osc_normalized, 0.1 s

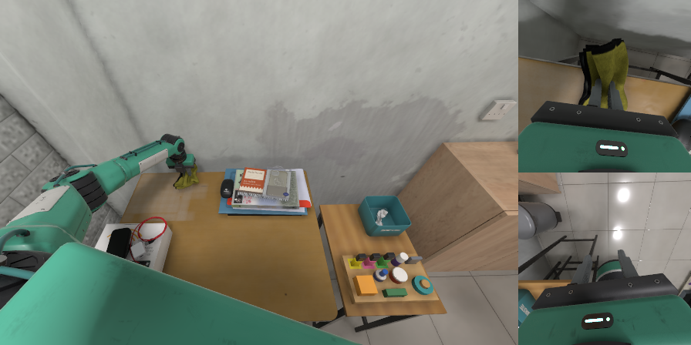R 375 -696 117, 1 1 -100, -89 -46 -1, 50. L 658 541 20, 14 4 -99, 32 -95 0, 12. Base. Head 17 49. Camera 127 20 777, 63 20 -75, 29 -96 0

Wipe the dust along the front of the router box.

[0.000, 0.000, 0.000, 0.000, 0.000, 0.000, 0.09, -0.046, 0.141, 0.001, 0.003, -0.020, -0.001, 0.88, 0.000, 0.000, 0.000, 0.000, 0.000]
